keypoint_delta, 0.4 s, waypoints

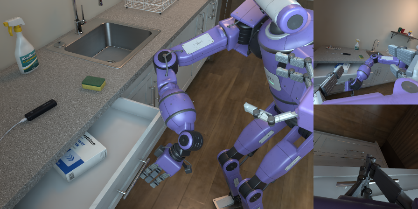R -20 904 677, -59 81 -5, -27 -26 -93, 0. L 253 377 557, -69 8 72, 62 -44 65, 128. Camera 1670, 1 62 78, 100 -1 0

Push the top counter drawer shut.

R409501544495497501495496501 L499500500500500501500500501
